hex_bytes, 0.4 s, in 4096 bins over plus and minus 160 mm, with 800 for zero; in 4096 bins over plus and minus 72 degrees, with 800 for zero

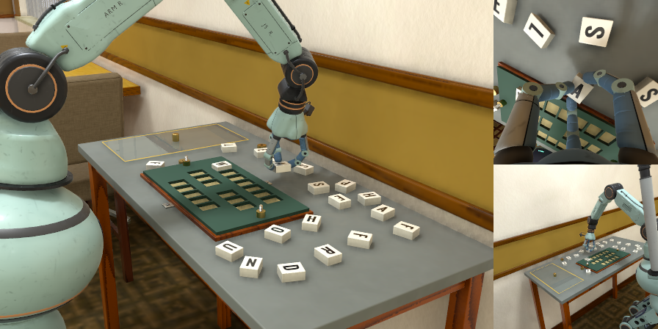R 82 452 1268, -13 96 24, 37 27 -89, 26, tips 0 -11 140, 25 6 145, -25 6 145. Base. Camera 498, 0 34 94, 100 0 0

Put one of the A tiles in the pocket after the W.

4456008697A979C787EC3800800800800800800800800800800800800
